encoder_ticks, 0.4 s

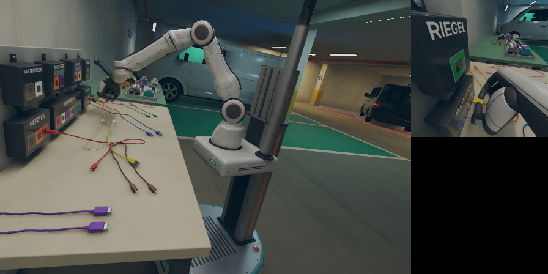R joints 36 28 99 -77 32 131, 623 -495 907, 52 -16 -84, -29 -96 0, 1, tips 26 50 154, 26 82 157, 9 64 89, -14 62 79, -32 59 72. Torso joints 448. Base. Camera 690 812 1210, -50 -81 -31, -86 47 18
2453,2367,3176,1168,2407,3543,1,26,50,154,26,82,157,9,64,89,-14,62,79,-32,59,72,448,0,0,2048

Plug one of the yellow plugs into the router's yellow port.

2451,2372,3169,1173,2409,3537,0,27,63,149,28,69,150,9,64,88,-15,61,79,-31,59,72,448,0,0,2048
